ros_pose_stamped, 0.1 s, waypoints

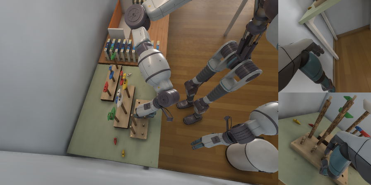R 578 150 799, 7 -1 -100, 97 -24 7, 9, tips 24 36 133, 27 77 135, 9 55 93. L 249 382 652, 0 0 -100, -100 0 0, 119, tips 21 14 152, 30 -130 154, 6 -130 154. Base. Camera 618 406 1627, -6 -46 -89, -96 27 -8
right_pose: {position: {x: 0.5783, y: 0.1500, z: 0.7985}, orientation: {x: 0.787, y: 0.616, z: 0.024, w: 0.023}}
right_gripper: {position: 0.0092}
right_thumb: {thumb_x: 0.0244, thumb_y: 0.0363, thumb_z: 0.1329}
right_index: {index_x: 0.0266, index_y: 0.0773, index_z: 0.1350}
right_middle: {middle_x: 0.0087, middle_y: 0.0546, middle_z: 0.0930}
left_pose: {position: {x: 0.2492, y: 0.3823, z: 0.6522}, orientation: {x: 0.707, y: -0.707, z: 0.000, w: 0.000}}
left_gripper: {position: 0.1190}
left_thumb: {thumb_x: 0.0214, thumb_y: 0.0136, thumb_z: 0.1519}
left_index: {index_x: 0.0299, index_y: -0.1296, index_z: 0.1536}
left_middle: {middle_x: 0.0058, middle_y: -0.1302, middle_z: 0.1545}
base: {forward: 0.0000, left: 0.0000, turn_left: 0.000}

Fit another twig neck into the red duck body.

right_pose: {position: {x: 0.5783, y: 0.1500, z: 0.7945}, orientation: {x: 0.787, y: 0.616, z: 0.022, w: 0.026}}
right_gripper: {position: 0.0054}
right_thumb: {thumb_x: 0.0244, thumb_y: 0.0393, thumb_z: 0.1329}
right_index: {index_x: 0.0266, index_y: 0.0733, index_z: 0.1350}
right_middle: {middle_x: 0.0085, middle_y: 0.0546, middle_z: 0.0925}
left_pose: {position: {x: 0.2492, y: 0.3822, z: 0.6524}, orientation: {x: 0.707, y: -0.707, z: 0.000, w: 0.000}}
left_thumb: {thumb_x: 0.0214, thumb_y: 0.0135, thumb_z: 0.1519}
left_index: {index_x: 0.0300, index_y: -0.1295, index_z: 0.1536}
left_middle: {middle_x: 0.0058, middle_y: -0.1301, middle_z: 0.1545}
base: {forward: -0.0001, left: 0.0001, turn_left: 0.000}
